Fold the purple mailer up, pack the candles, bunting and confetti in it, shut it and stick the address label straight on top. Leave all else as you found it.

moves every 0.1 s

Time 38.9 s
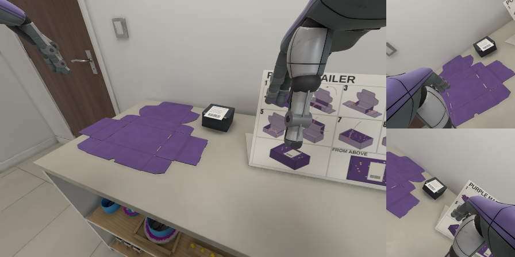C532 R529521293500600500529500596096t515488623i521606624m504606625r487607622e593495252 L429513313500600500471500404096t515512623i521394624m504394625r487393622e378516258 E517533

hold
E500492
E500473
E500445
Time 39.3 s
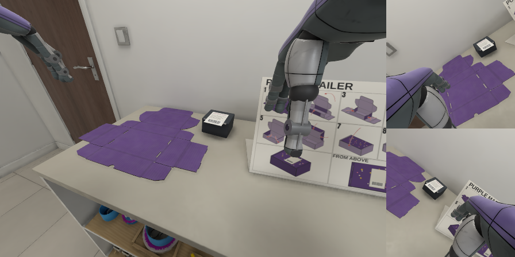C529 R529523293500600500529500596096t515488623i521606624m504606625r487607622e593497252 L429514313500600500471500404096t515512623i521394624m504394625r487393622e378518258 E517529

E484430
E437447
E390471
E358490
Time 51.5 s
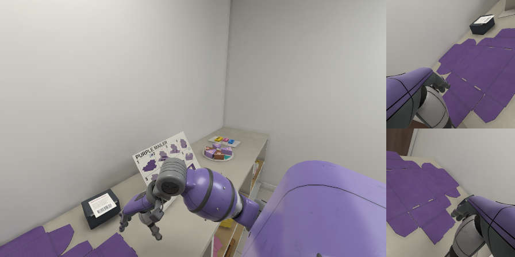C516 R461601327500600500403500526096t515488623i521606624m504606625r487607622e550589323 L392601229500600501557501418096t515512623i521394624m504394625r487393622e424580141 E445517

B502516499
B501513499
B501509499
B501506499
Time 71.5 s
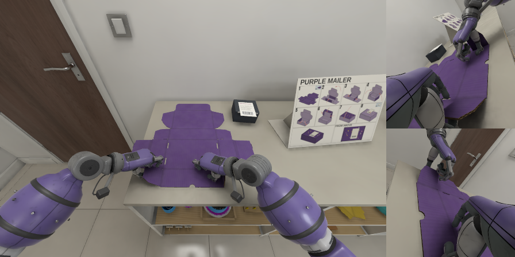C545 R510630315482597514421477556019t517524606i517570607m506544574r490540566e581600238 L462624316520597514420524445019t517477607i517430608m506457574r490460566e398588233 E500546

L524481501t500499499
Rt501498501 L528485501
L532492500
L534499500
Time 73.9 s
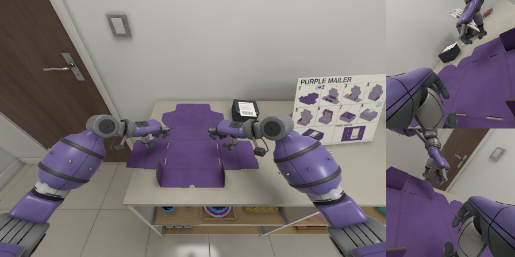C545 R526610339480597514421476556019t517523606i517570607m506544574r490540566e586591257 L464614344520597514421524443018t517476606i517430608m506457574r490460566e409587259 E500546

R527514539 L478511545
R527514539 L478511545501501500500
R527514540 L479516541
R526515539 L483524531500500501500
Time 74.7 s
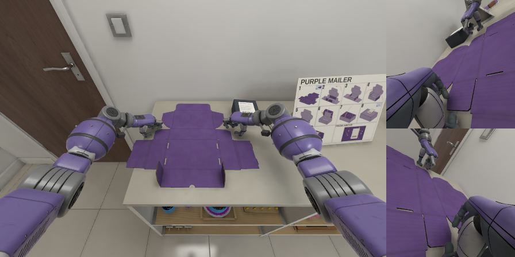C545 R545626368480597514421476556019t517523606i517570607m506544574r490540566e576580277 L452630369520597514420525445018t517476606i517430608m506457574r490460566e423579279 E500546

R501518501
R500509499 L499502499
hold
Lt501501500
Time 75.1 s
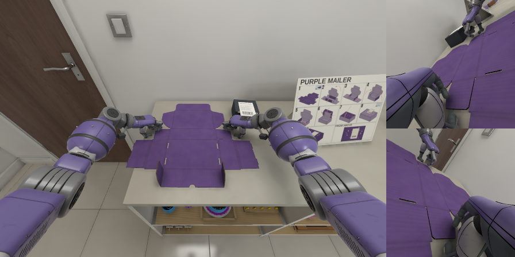C545 R546630368480597514421476556019t517523606i517570607m506544574r490540566e575581278 L452630369520597514420524445017t516476606i517430608m506457574r490460566e423579280 E500546

hold
R497503499 L503501500
R492503499t501500500 L508501500
R489502499t501501500 L511500500
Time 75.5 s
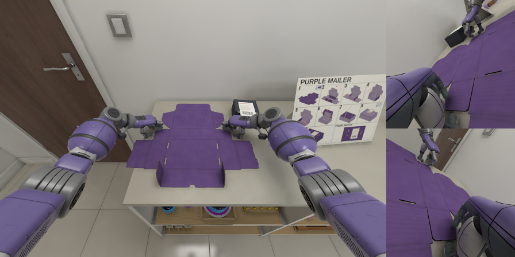C545 R545630368481597514421476556019t516523606i517570607m506544574r490540566e575581278 L452630369520597514420524445018t517477606i517430608m506457574r490460566e423579279 E500546

R490502499 L510500500
R493502499 L507500500t500501501
R495501499 L504500500
R497499499t502501500 L502499500
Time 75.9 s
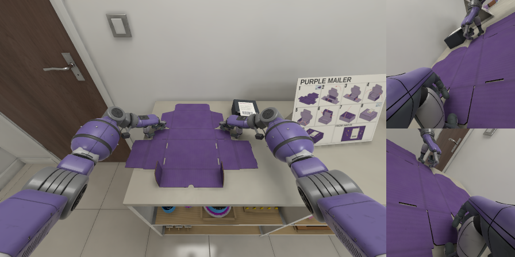C545 R542630368481597514421476556020t516523607i517570607m506544574r490540566e574582278 L456630369520597514420524445019t517477606i517430608m506457574r490460566e424580279 E500546

R498497499 L500497500
R499494500 L500494500t501500500
R499491500 L501490500t500499500
R497488500 L503488500
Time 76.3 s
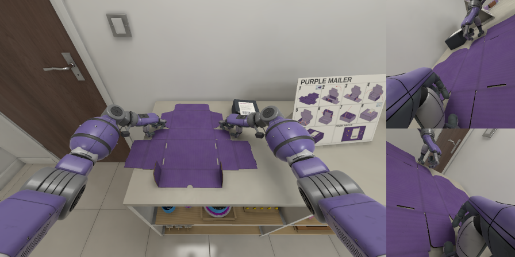C545 R541628368480597514421476556019t518524607i517570607m506544574r490540566e575582277 L456627369520597514420524445019t517478607i517430608m506457574r490460566e423580279 E500546

R495485500t499500500 L505486500
R492483500 L508483500
R489482500 L511482499
R486483500 L514483499
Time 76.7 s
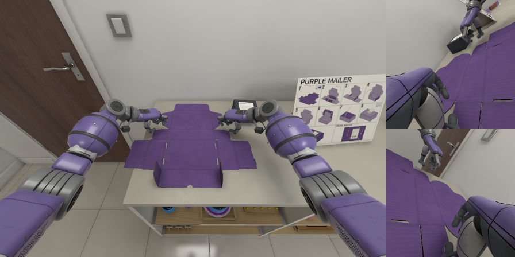C545 R538620368481597514421476556019t517524607i517570607m506544574r490540566e575581277 L460620369520597514420524445019t517477607i517430608m506457574r490460566e422580278 E500546

R483484500 L518484500
R488485500 L512485501
R502487500 L498486500
R496494500 L484498500
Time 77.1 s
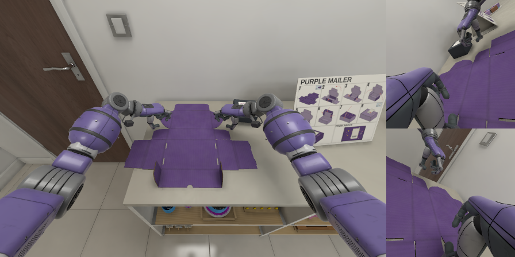C545 R534614368481597514421476556019t517524607i517570607m506544574r490540566e576580278 L463613369520597514420524445019t517477607i517430608m506457574r490460566e422579279 E500546

R472507500 L473518500
R456521501 L473531500
R458533501 L486531501
R471534500 L501524500
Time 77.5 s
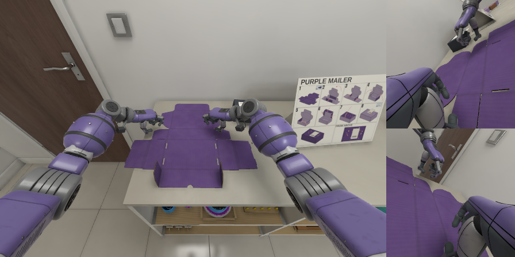C545 R519622368481597514421476556019t517524607i517570607m506544574r490540566e567583279 L454624369520597514420525445019t517477607i517430608m506457574r490460566e422579279 E500546

R486527499 L511514500
R495518500 L516503500
R498511500 L517493502
R500507500 L518486502
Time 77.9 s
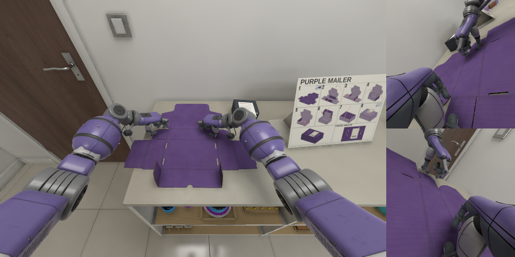C545 R515630369480597514421476556019t517523607i517570607m506544574r490540566e562585279 L460626369520597514420524445019t517477607i517430608m506457574r490460566e424580279 E500546

R500507499 L521481502
L524481501
Rt501500500 L528486501
L532493501
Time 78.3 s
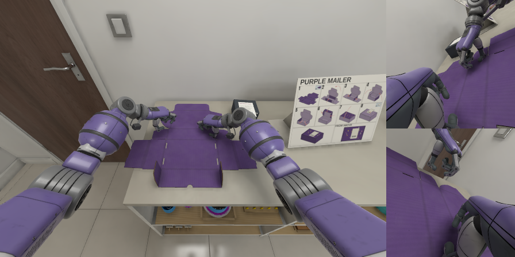C545 R515630369481597514421477556019t516523606i517570607m506544574r490540566e562585280 L471618369520597514420524445019t517477607i517430608m506457574r490460566e427581280 E500546

L532501501
L530508501500497500500
L526515501500492500500
R504499499 L519518502500488500500
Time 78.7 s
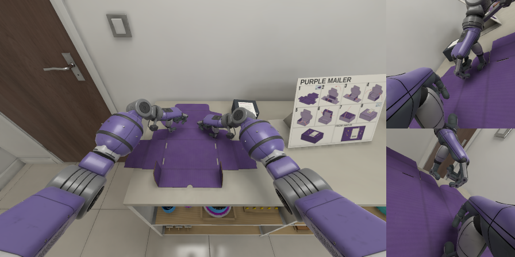C545 R515630369481597514421477556019t517523606i517570607m506544574r490540566e562584280 L484621370519597515423524440019t517477607i517430608m506457574r490460566e433583280 E500546

R511485499 L513518501500488500500
R523473500 L508514501501490500500
R535469500 L505511500501493500500
R544478499 L502507500500496500500
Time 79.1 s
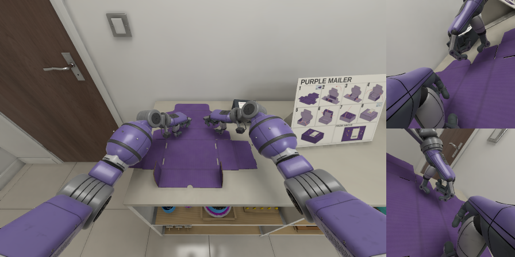C545 R525620368481597514421476556019t517524606i517570607m506544574r490540566e570583278 L488627370516597518433524430019t517477607i517430608m506457574r490460566e437587277 E500546

R549490500
R542506500
R529520500
R511525500
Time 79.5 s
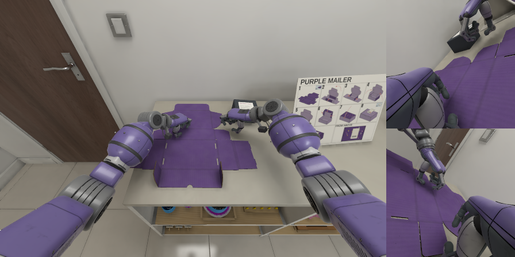C545 R542622368480597514421476556019t517524606i517570607m506544574r490540566e576581277 L488628370516597518434524429019t517477607i517430608m506457574r490460566e437587277 E500546

R494520500
R484509501
R482497502
R481486503
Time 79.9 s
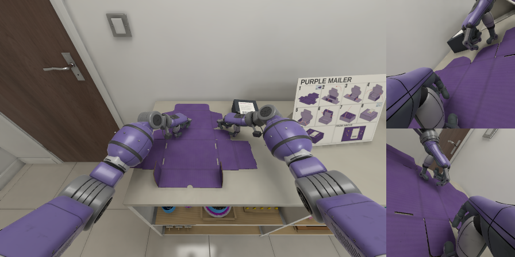C545 R539627368480597514421476556019t517524606i517570607m506544574r490540566e573582278 L488628370516597518434524429019t517477607i517430608m506457574r490460566e437587277 E500546

R479481501
R476481500
R471485500
R468492500
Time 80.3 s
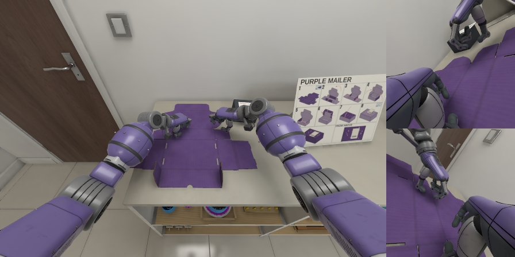C545 R527619369481597514421476556019t517524606i517570607m506544574r490540566e571582279 L488628370516597518434524429019t517477607i517430608m506457574r490460566e437587277 E500546

R467500500
R470508501500503500500
R473515501500508500500
R480518501500512500500
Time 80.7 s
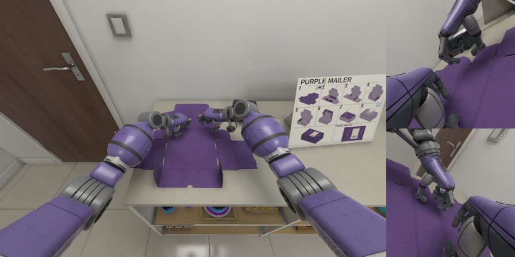C545 R514621369481597515424476561019t517524606i517570607m506544574r490540566e564584279 L488628370516597518434524429019t517477607i517430608m506457574r490460566e437587277 E500546

R487517501500513501500
R493515501501510500500
R496512500501507500500
R498507500500504500500
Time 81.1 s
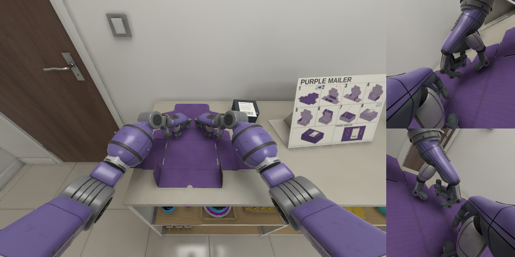C545 R510628370483597518435476572019t517524606i517570607m506544574r490540566e560589276 L488628370516597518434524429019t517477607i517430608m506457574r490460566e437587277 E500546

R500503500
R500493499500499500500 L500492499500501500500
R500477497500495500500 L500478498500504500500
R507465497500492500500 L493465497500507500500
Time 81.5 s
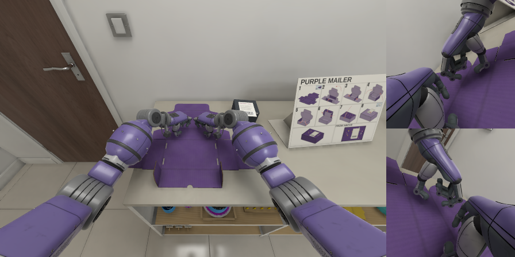C545 R509624369483597518433476570019t517524606i517570607m506544574r490540566e561588276 L488624369517597517432524430019t517477607i517430608m506457574r490460566e436587277 E500546

R518460498500490500500 L482460498500510500500
R529465495500491500500 L472465495500510500500
R538474488500492500500 L462475488500508500500
R541487480499494500500 L458487481499506500500
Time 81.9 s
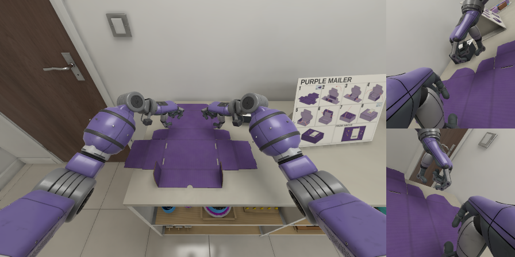C545 R521609366481597516424476561019t517524606i517570607m506544574r490540566e571584277 L476609366519597516424524440019t517477607i517430608m506457574r490460566e425582278 E500546

R543494476499496500500 L457494476499504499500
R543499473500497500500 L457500473499503499500
R544502472500497500500 L456503472499503500500
R543507474 L457507474
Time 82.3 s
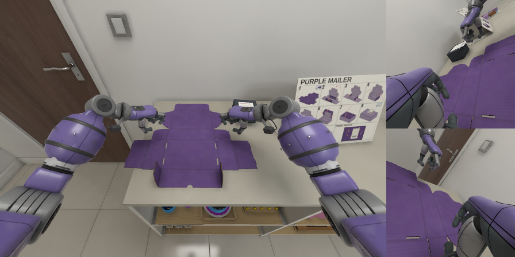C545 R540608354481597515421476557019t517524606i517570607m506544574r490540566e586585266 L457608355520597514421524444019t517477607i517430608m506457574r490460566e411583268 E500546

R542514477 L458514478500501500500
R531514484 L468514484
R515508493 L484508493
R503502499 L497502499
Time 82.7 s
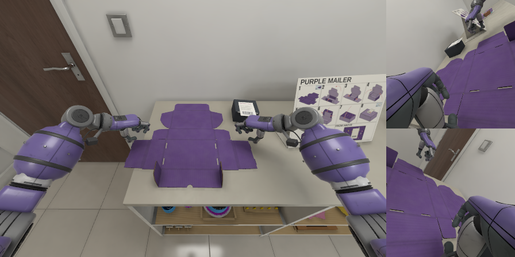C545 R553613347480597515421475556019t517524606i517570607m506544574r490540566e593585258 L444612348520597514420525445019t517477607i517430608m506457574r490460566e404583259 E500546

hold
hold
hold
hold
L500501500
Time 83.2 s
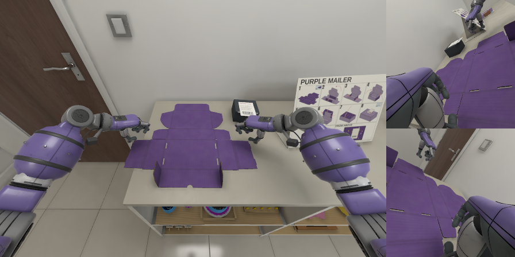C545 R553613347481597514421476557019t517524606i517570607m506544574r490540566e593585258 L444612348520597514420524445019t517477607i517430608m506457574r490460566e404583259 E500546

hold
hold
hold
R517511492 L483510492
R533522484 L467522484
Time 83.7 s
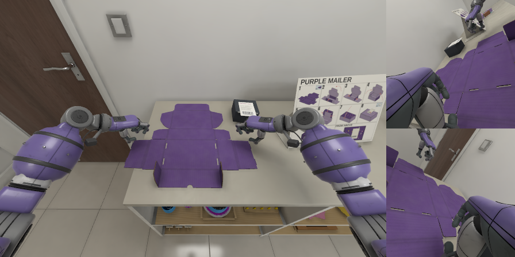C545 R556614346481597514421476557019t517524606i517570607m506544574r490540566e594585256 L441614347520597514420524445019t517477607i517430608m506457574r490460566e403583257 E500546

R532530484 L468530484
R521533490 L479532490
R511532495 L489531496
R503523499 L497524499
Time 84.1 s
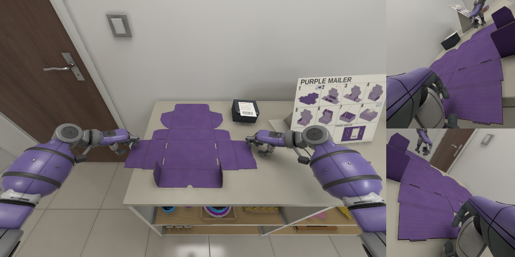C545 R566628341480597514421476556019t517524606i517570607m506544574r490540566e595587250 L431628342520597514420525445019t517477607i517430608m506457574r490460566e402585252 E500546

R500512500 L500513500
hold
Rt499500500
hold
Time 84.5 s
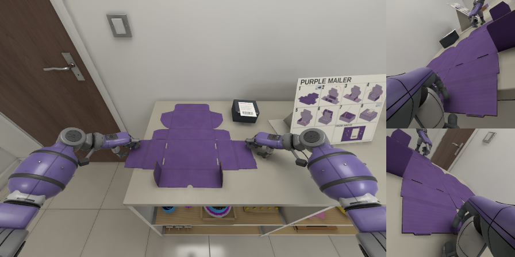C545 R566630341481597514421476557019t517524606i517570607m506544574r490540566e594588250 L431631342520597514420525445019t517477607i517430608m506457574r490460566e403586252 E500546

R500503500500499501500
hold
R499491500t499499500 L500491500
R499470500 L500475500
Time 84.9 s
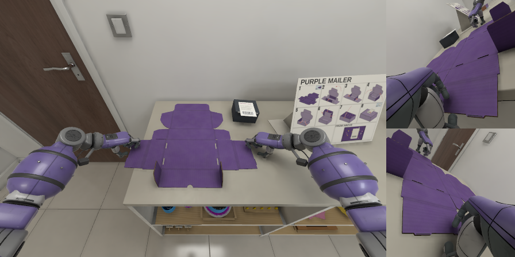C545 R566630341481597514421476556018t517524606i517570607m506544574r490540566e595587250 L431630342520597514420524445019t517477607i517430608m506457574r490460566e403586252 E500546

R500452500 L500464500
R500447500 L500461500
R493453503 L500461501
R481463509t501500500 L500462501
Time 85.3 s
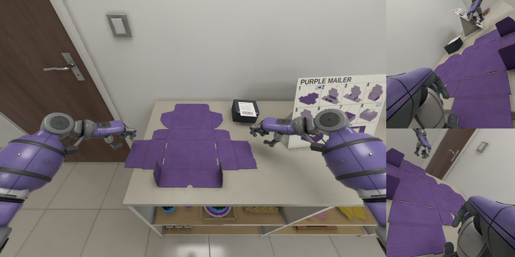C545 R565608342480597514421476556019t516523606i517570607m506544574r490540566e600582252 L431613342520597514420524445019t517477607i517430608m506457574r490460566e398581252 E500546

R468476515 L505467507
R459490519 L512476517
R454497522 L518485526
R453500523 L521494531
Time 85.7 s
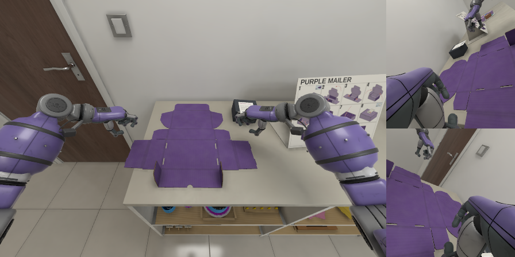C545 R548601349480597514421476556019t517523606i517570607m506544574r490540566e593582263 L436601349520597514420524445019t517477607i517430608m506457574r490460566e400578261 E500546

R453500522 L522499531
R452500522 L523500532
R452500522 L522503531
R453500522 L520509529
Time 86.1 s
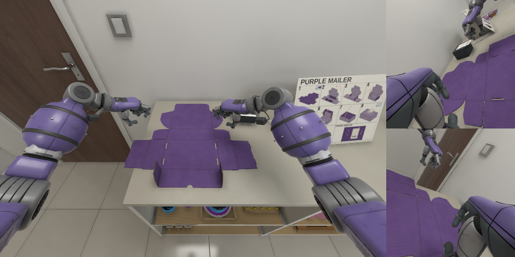C545 R527602359480597514421476556019t517523606i517570607m506544574r490540566e580582275 L445602362520597513420524445019t517477607i517430608m506457574r490460566e410575274 E500546

R454503521 L515519522
R457509519 L507530510
R467522515 L502536503
R484538507 L500538501
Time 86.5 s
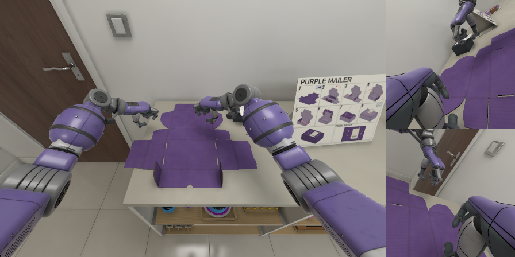C545 R509606368480597514421476556019t517523606i517570607m506544574r490540566e566580283 L450613369520597514420524445019t517477607i517430608m506457574r490460566e417576278 E500546

R496548502500501500500 L500537500
R501549500 L501532499
R500542499 L500525500
R500530500 L500519500
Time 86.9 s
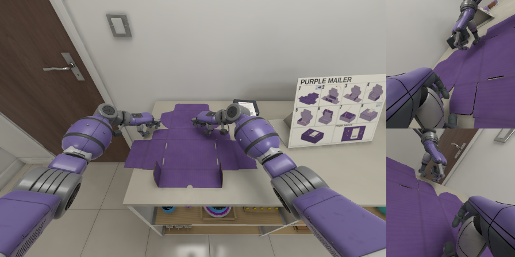C545 R508626368480597513421476557019t517523606i517570607m506544574r490540566e560584280 L450628368520597514420524445019t517477607i517430608m506457574r490460566e421579279 E500546

R500519500 L500512500
R501508500 L500505500
Lt500500499
Rt499500500
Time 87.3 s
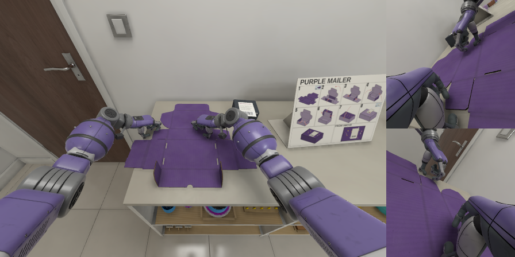C545 R508630369481597514421476557019t517523606i517570607m506544574r490540566e559584281 L450631369520597514420524445018t517477607i517430608m506457574r490460566e423579280 E500546

hold
L503502501
Rt499500501 L508501501
L511500500
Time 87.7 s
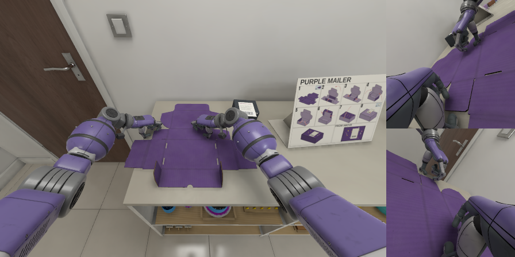C545 R508630369481597513421477557019t517523606i517570607m506544574r490540566e559584281 L451630369520597514420524445019t516477606i517430608m506457574r490460566e423579280 E500546

L508501500
L505500501
hold
L501498501
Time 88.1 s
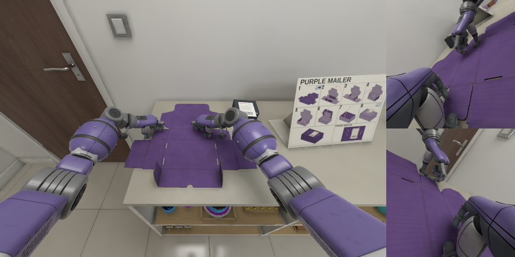C545 R508630369481597514421477557019t517523606i517570607m506544574r490540566e559584281 L454630369520597514420524445019t517477606i517430608m506457574r490460566e424580279 E500546

Rt498500501 L500496501t501499501
L500493501
L502491500
L504489500
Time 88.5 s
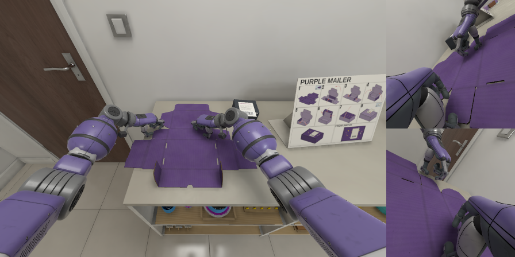C545 R508630369481597514421477557019t517523606i517570607m506544574r490540566e559584281 L454627369520597514420524445018t517476607i517430608m506457574r490460566e423580279 E500546

L506486501
L509483502
L511483501e496496501
L514484501e497497501
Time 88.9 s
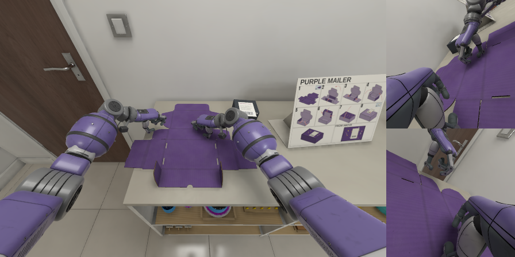C545 R508630369481597514421477557019t517523606i517570607m506544574r490540566e559584281 L458620369520597514420524445018t517476607i517430608m506457574r490460566e421579279 E500546

L517484501
L512486501
L498487501
L483499501t499501500
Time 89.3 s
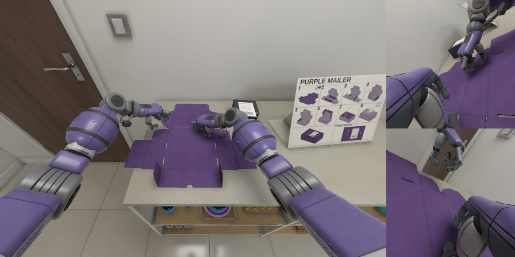C545 R508630368481597514421477557019t517523606i517570607m506544574r490540566e559584281 L461613368520597514420524445018t517476607i517430608m506457574r490460566e420579279 E500546

L473519502
L474531502
L486532501
L500525501
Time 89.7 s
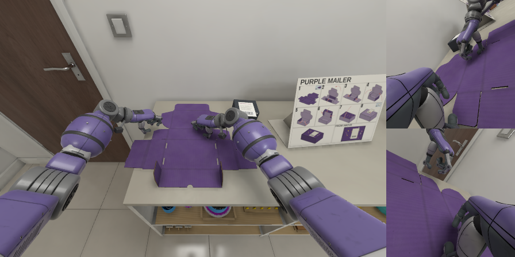C545 R508630368481597514421477557019t517523606i517570607m506544574r490540566e559584281 L452622369520597514420525445019t517477607i517430608m506457574r490460566e421579279 E500546

L510515501
L515504501
L518494503
Rt498499501 L519487503
